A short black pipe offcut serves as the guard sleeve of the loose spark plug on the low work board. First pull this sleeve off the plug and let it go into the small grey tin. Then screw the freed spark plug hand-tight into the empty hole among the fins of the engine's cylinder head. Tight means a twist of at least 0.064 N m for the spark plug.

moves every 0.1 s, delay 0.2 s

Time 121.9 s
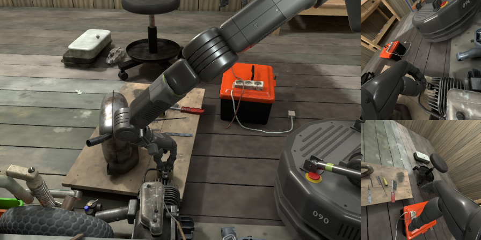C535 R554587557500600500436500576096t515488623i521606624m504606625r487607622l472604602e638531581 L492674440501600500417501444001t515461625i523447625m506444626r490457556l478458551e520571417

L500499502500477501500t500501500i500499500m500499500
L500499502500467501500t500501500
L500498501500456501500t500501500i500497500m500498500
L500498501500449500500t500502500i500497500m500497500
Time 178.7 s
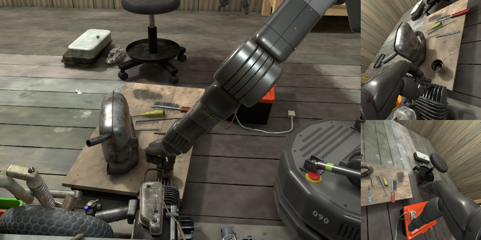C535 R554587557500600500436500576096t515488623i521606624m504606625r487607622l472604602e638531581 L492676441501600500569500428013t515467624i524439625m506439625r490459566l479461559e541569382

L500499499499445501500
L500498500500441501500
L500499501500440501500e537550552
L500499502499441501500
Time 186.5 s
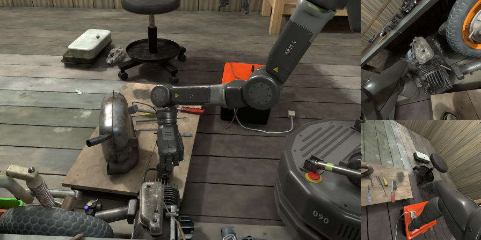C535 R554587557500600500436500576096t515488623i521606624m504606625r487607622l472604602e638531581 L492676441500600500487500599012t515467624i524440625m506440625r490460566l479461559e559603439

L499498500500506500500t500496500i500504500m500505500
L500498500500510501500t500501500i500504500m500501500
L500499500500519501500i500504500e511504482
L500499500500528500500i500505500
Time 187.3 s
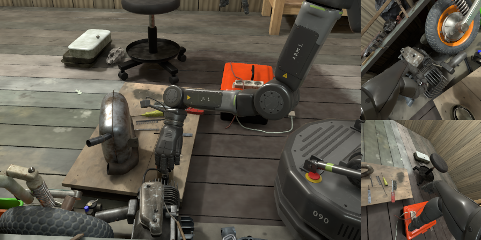C535 R554587557500600500436500576096t515488623i521606624m504606625r487607622l472604602e638531581 L492676441500600500546500589003t516464624i523447625m506445625r490460565l479461559e568605422

L500499499500559500500t498490496i499504498r500500497l501499497
L500499499500559500500t498489496m499505497r500500497e486467436
L500499499501560500500r500500497l500500498
L500499499501560500500r500500497l500500498e459451450
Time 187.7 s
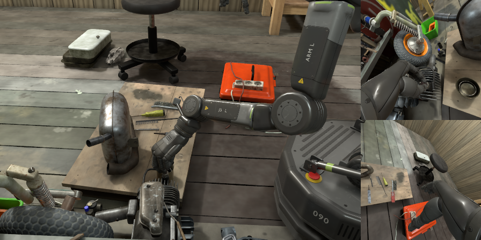C535 R554587557500600500436500576096t515488623i521606624m504606625r487607622l472604602e638531581 L492676441500600499599500516002t517463624i523447624m506446625r490460561l479460555e569597397

L500499500501560500500
L500499500501559500500t497490497r500499497l500499498
L500499499501551500500
L499498499501540500500i500501500l500499498
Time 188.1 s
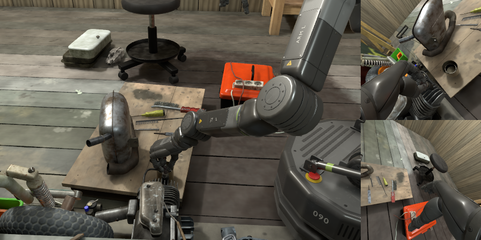C535 R554587557500600500436500576096t515488623i521606624m504606625r487607622l472604602e638531581 L493677441500600499578500437001t516463624i523448624m505445625r490459558l479459552e549576382

R501499500 L498498498501533500500
L497498499500533500500r499499499l500499499e465481523
L497498499500542500500
L498498500500551500500
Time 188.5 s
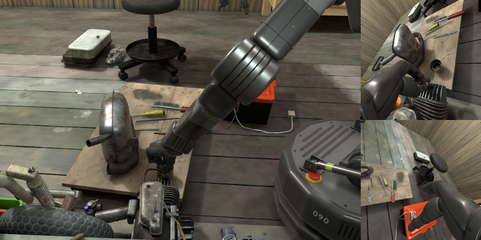C535 R554587557500600500436500576096t515488623i521606624m504606625r487607622l472604602e638531581 L493677441500600500544500410001t516463624i523448624m506446625r490459556l478458551e530563388

L498498500500557500500
L498499500499559500500
L498499500499560501500
L498499501499556501500t496491497i499503499m500507498r500499500
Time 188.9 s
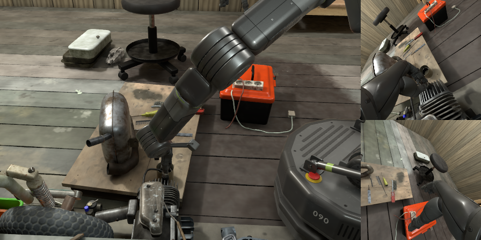C535 R554587557500600500436500576096t515488623i521606624m504606625r487607622l472604602e638531581 L493676441500600501471501404001t516462624i523448625m506445625r490458556l478458551e523565401

L498498501499536500500
L498498501499515500500
hold
Lt497492497i500502499m500506497
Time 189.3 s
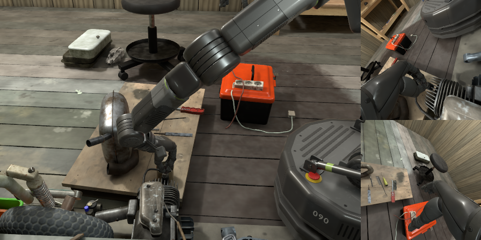C535 R554587557500600500436500576096t515488623i521606624m504606625r487607622l472604602e638531581 L492676440501600500426501432001t516462624i523447625m506445626r490457556l478458551e521571415

Lt497491497i500503499m500507497
L499498501500497501500t498495498i500501499m500504498
L499498502500493501500t500501500i499500500m500501500
L499497502500484501500i499499500m500499500
L500498501500473500500t500502500i500498500m500498500
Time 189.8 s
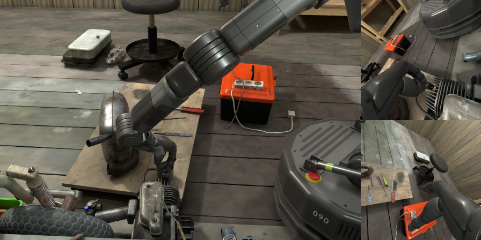C535 R554587557500600500436500576096t515488623i521606624m504606625r487607622l472604602e638531581 L492676440500600500429500430002t516463624i524447625m506444626r490457556l478458551e521571414

L500498501500460500500t500502500i500498500m500497500
L500498501500449500500t500503500i500498500m500497500
L500497501500442501500i500497500m500497500
L500498501501440501500
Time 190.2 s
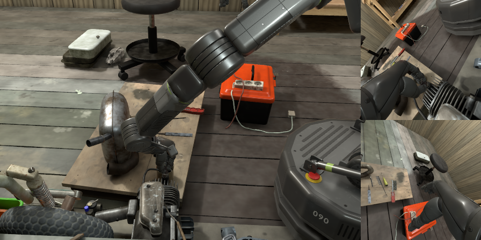C535 R554587557500600500436500576096t515488623i521606624m504606625r487607622l472604602e638531581 L492676441500600500472500404008t516466624i523444625m506441626r490457556l478458551e523566401

L501499500501445501500
L502500499500453500500i500498500m500499500r500501501l500501501
L502499500500461500500i500499500
L502499501500461500500r500501502l500501501e538525481
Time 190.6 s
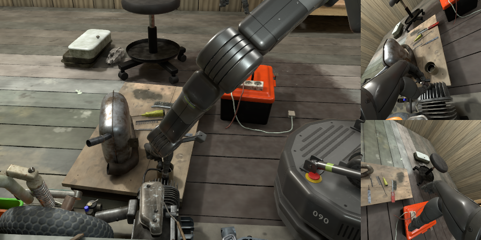C535 R554587557500600500436500576096t515488623i521606624m504606625r487607622l472604602e638531581 L492676441500600500539500408012t515467624i524442625m506439626r490457556l478458551e530563388

L501499500500453500500l501500501
L499499500500445501500r500500502l501501502
L500499499499440501500i500499500m500500499r500500502l501502503
L500498499499440501500l501502503e553556532
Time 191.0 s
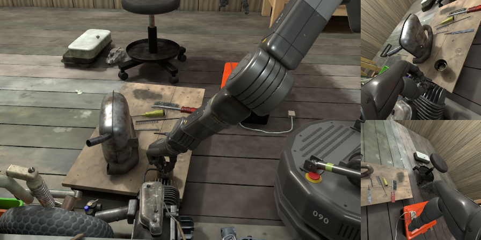C535 R554587557500600500436500576096t515488623i521606624m504606625r487607622l472604602e638531581 L492676441501600501590499456012t516467624i524441625m506438626r490459559l478459553e549576382

L500498501499440501500t499500500r500500502l501502503
L500499502500440501500m501500500r500500502l500500502
L500500503500441501500r500500502l500500502e513537564
L500499503499441501500r500500502
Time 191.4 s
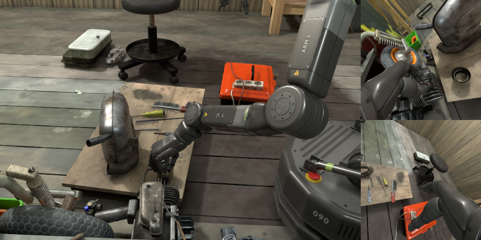C535 R554587557500600500436500576096t515488623i521606624m504606625r487607622l472604602e638531581 L492676440501600500596499527013t515467624i524440625m506439625r490459561l479462556e567596397

L499498503499440500500r500500502l501500502
L499498504499440500500r500500502
L498499504499441500500r500500502l500500501e470500563
L499498504499448500500t501499500e467493551
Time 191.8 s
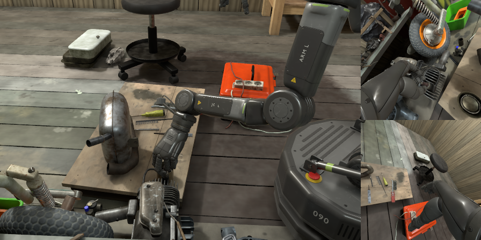C535 R554587557500600500436500576096t515488623i521606624m504606625r487607622l472604602e638531581 L492676440500600501535499594014t514468624i524440625m507439625r490459564l479461558e566605423

L499498503499468500500r500501501
Lr500501501l500499501
hold
L499498501500500501500
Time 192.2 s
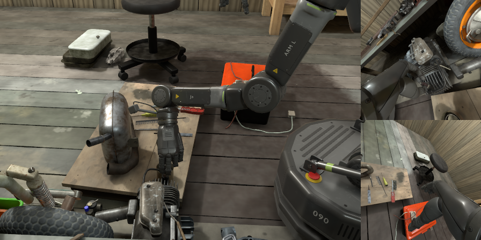C535 R554587557500600500436500576096t515488623i521606624m504606625r487607622l472604602e638531581 L492676441501600500487500599013t515467624i524440625m507439625r490460566l478461559e558603436

hold
L500498501
Lt500499500m500501500
L500499500500501500500t500495500i500504500m500505500
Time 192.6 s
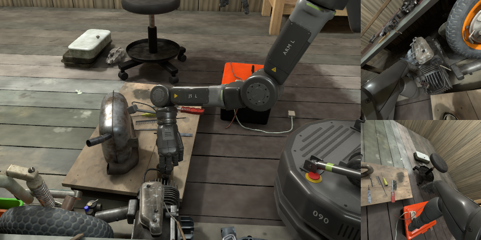C535 R554587557500600500436500576096t515488623i521606624m504606625r487607622l472604602e638531581 L492676441500600500487500599013t515467624i524440625m507439625r490460566l478461560e558603436

L500499500500502500500
L500499500500505500500t500495500i500504500m500505500
L500499500500509500500t500501500i500504500
L500499499500518500500i500504500m500500499
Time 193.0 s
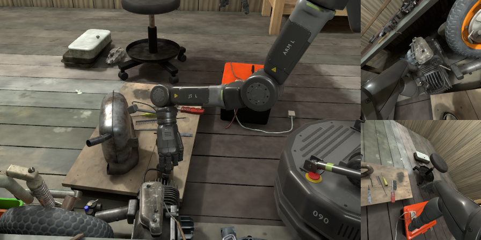C535 R554587557500600500436500576096t515488623i521606624m504606625r487607622l472604602e638531581 L492676441500600500489500599006t515464625i524443625m507442626r490460566l478461560e558603435

L500499499500528500500t500501499i500504500
L500499499500540500500t500497499i499500500m500502499
L501498500500551500500t500492498i499501499m499505499r500500499l501500499
L501498500500557500500t501489497i499502498m499506498r500500497l501500497e517491438
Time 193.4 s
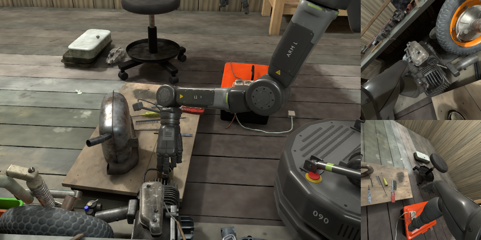C535 R554587557500600500436500576096t515488623i521606624m504606625r487607622l472604602e638531581 L492676441500600500518500598005t515465624i524447625m507443625r490460566l478461560e564605426

L501499499501560500500t500488496i500503498
L501499499501560500500i499504499m500505498r500500497l501500497
L500498499501561500500t498488496r500500497e488466438
L500499499500560501500t497489496i499503499m500505498r500500497l500500498
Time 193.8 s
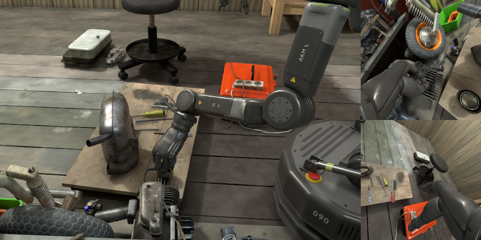C535 R554587557500600500436500576096t515488623i521606624m504606625r487607622l472604602e638531581 L492676441501600500588500547001t518462624i523447624m506445625r490460563l479461557e568599401

L500499499501560500500r500500497l500500498e461451453
L500499499501560500500
L500499500501560500500t497489496r500499497l500499498
L499499499501553500500
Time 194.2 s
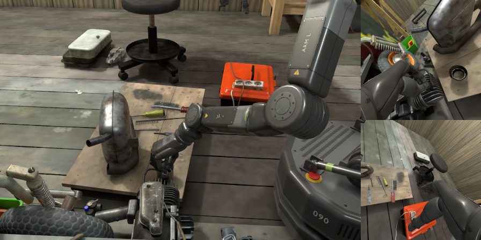C535 R554587557500600500436500576096t515488623i521606624m504606625r487607622l472604602e638531581 L492676441500600499594500466001t517463624i523448624m506445625r490460559l479460554e554581383

L498498499501544500500
L498498498500537500500i500501500r499499499l500499498
L497498499500540500500e464482525
L497498499500548500500
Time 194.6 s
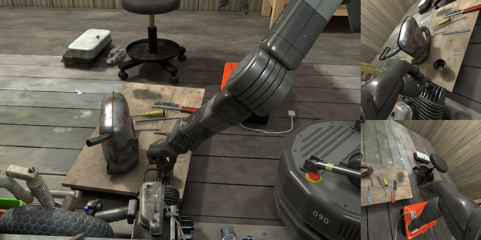C535 R554587557500600500436500576096t515488623i521606624m504606625r487607622l472604602e638531581 L493677441500600500554500416001t516463624i523448624m506445625r490459557l478459552e533565386

L497498499500556500500r500498499
L497498499500559500500
L497498500499561500500
L497498500499560500500t496489496m500506497
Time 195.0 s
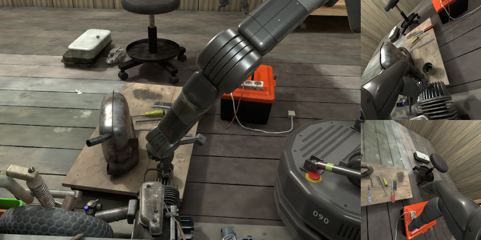C535 R554587557500600500436500576096t515488623i521606624m504606625r487607622l472604602e638531581 L493677441500600501494501400001t516463624i523448625m506444625r490458556l478459551e524565398

L497498501499549500500
L498498501499527500500
hold
hold
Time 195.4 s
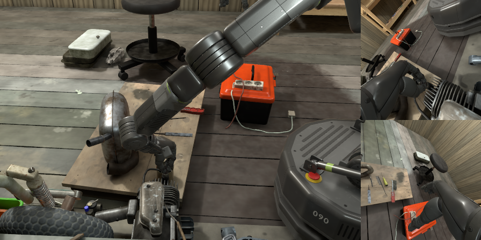C535 R554587557500600500436500576096t515488623i521606624m504606625r487607622l472604602e638531581 L492677440501600500428501430002t516462624i523448625m507444625r490457556l478459551e521572414

Lt497491497i500501499
Lt497492498m499506498
L499498501500495501500t499497499i500501500m500502499
L499498501500489501500t500501500i500500501m500499500
L499498501500479501500i500499500m500499500
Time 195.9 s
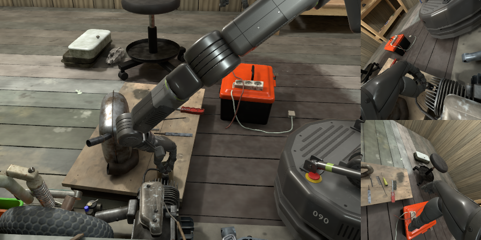C535 R554587557500600500436500576096t515488623i521606624m504606625r487607622l472604602e638531581 L492677440501600500426500432002t516462624i523447624m506443626r490457556l478459551e521572414

L499499501500469500500t500502500i500498500m500498500
L499499501501456500500t500502500i500497500m500498500
L500498501501446501500t500503500i500497500m500497500
L500497500500441501500t500501500i499498500
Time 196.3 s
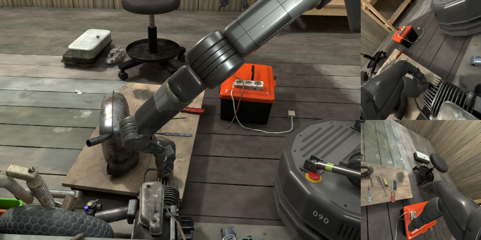C535 R554587557500600500436500576096t515488623i521606624m504606625r487607622l472604602e638531581 L492677441501600500461500408007t516465624i524444625m507441626r490457556l478459551e523568404

L501498500500441501500
L501499500500446500500
L502499500500454500500
L502499501500457500500i500501500
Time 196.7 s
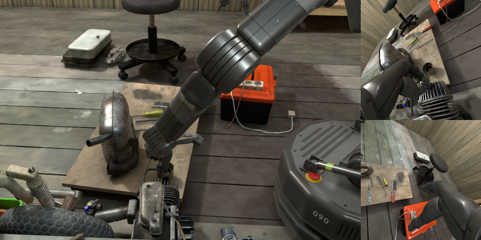C535 R554587557500600500436500576096t515488623i521606624m504606625r487607622l472604602e638531581 L492676441500600500530500405011t516466624i523443625m506439626r490457556l478459551e529563389

L502499501500457501500
L501499500500455501500t500498499
L500499499500450501500
L499499499500445501500
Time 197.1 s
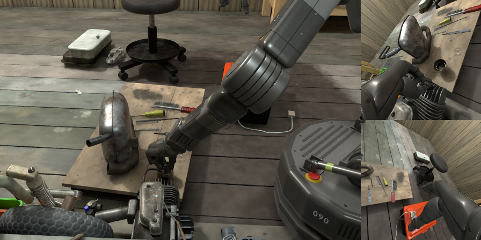C535 R554587557500600500436500576096t515488623i521606624m504606625r487607622l472604602e638531581 L492676441501600500580499440011t516467624i523443625m506439626r490457556l478459551e546574382

L500499499499442501500
L500499501499441501500
L500499502499440501500t500499500e523542562
L500499502499440501500
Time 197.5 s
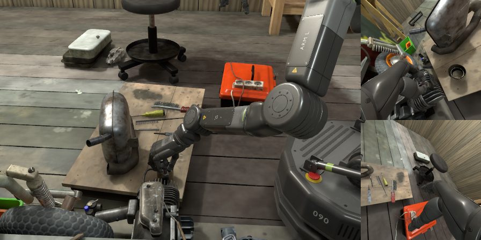C535 R554587557500600500436500576096t515488623i521606624m504606625r487607622l472604602e638531581 L492676440501600500599499512010t515466624i523443625m506439626r490457556l478459551e566594393

L499499502499440500500
L499499503500439500500e485515571
L499499504499440501500
L499498503499440501500t502497500
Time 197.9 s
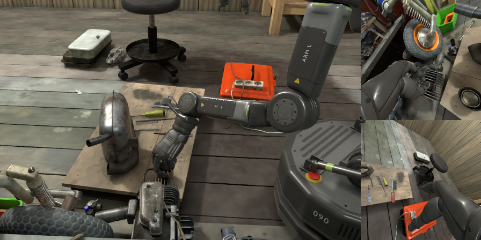C535 R554587557500600500436500576096t515488623i521606624m504606625r487607622l472604602e638531581 L492676440501600501558499582011t514467624i523443625m506439626r490457556l478459551e568605419

L500498503499453500500t502497499
L499498503499475499500t502497499
Lt502497499
hold
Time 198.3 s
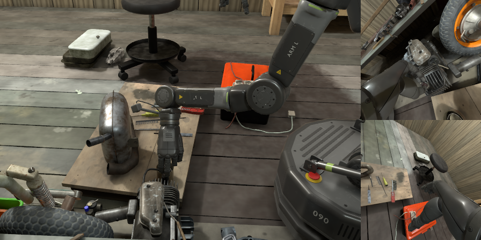C535 R554587557500600500436500576096t515488623i521606624m504606625r487607622l472604602e638531581 L492677441500600500487500599010t516466624i523443625m506439626r490457556l478459551e558603437

hold
L500498501500502501500t499501500i501502500m500504499r500503510l501502509
L500498500500503501500t499502501i501504501m500506500
L501499500500507500500i500504500
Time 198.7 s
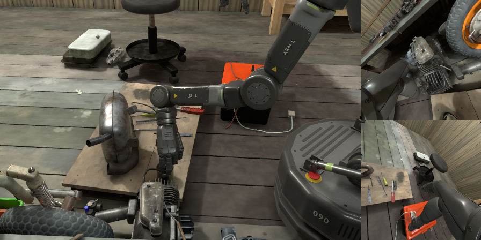C535 R554587557500600500436500576096t515488623i521606624m504606625r487607622l472604602e638531581 L492676441500600500487500599008t517465624i523444625m506439625r490458558l479460553e558603437

L500499500500511500500i500505500m500505500l500500502
L501499500500521500500t499501500i500502499m500506499
L500499500501531500500t500495499i499503499m500502499
L500499500501544500500t500491498i498505498m499503498r500499498l500500498e520502457
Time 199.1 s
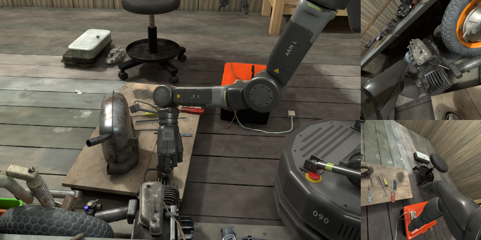C535 R554587557500600500436500576096t515488623i521606624m504606625r487607622l472604602e638531581 L492676441500600499504501600006t516467625i524448626m507445626r490460566l479461560e561604434

L500499501500554501500t501488496i499505497m499504497r500500497
L501499501500559501500i499504498r500500497l501500497
L502499500500560500500t501488496i499504498m500506497r500500497e507482434
L501498499500560500500r500500497l501499497
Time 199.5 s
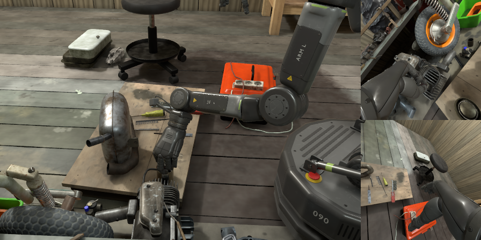C535 R554587557500600500436500576096t515488623i521606624m504606625r487607622l472604602e638531581 L492677441500600500566500575001t515465624i523451625m506446625r490460563l479461557e569604414

L501498499500560500500r500500497
L501498499501560500500e471457445
L501499499501560500500t500488497r500499497l500500498
L501499500501561500500
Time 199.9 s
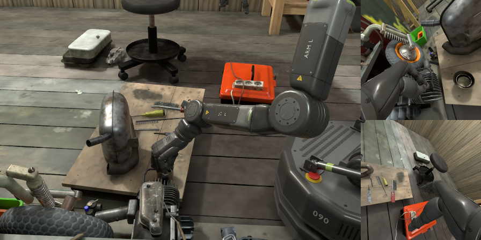C535 R554587557500600500436500576096t515488623i521606624m504606625r487607622l472604602e638531581 L492677441500600500600500491001t515464624i523451625m506446625r490460560l479460554e564591389

L501499500500559499500
L500499499500550500500m500506498r500499498l500499498
L499498497501540500500t503488496i500500499
L499498497501535500500
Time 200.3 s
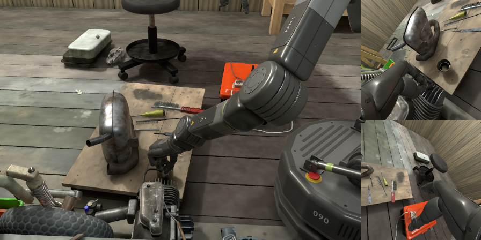C535 R554587557500600500436500576096t515488623i521606624m504606625r487607622l472604602e638531581 L492677442500600499571500429000t514465624i523454624m506446625r490459557l479460552e540570383

L498498498500540500500t503487496m499507497r499499499l500499499e466484526
L498498499500550500500
L498498498499558500500
R501499500 L498499499499560500500
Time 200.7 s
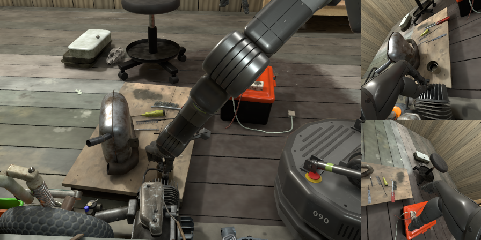C535 R554587557500600500436500576096t515488623i521606624m504606625r487607622l472604602e638531581 L493677441500600501521501402000t515464624i523453625m506446625r490458556l478458551e527563392

L498499499499560500500
L497499499499559500500t500489496m500508496r500499500
L497498500499545500500
L498498500499523501500m500507497
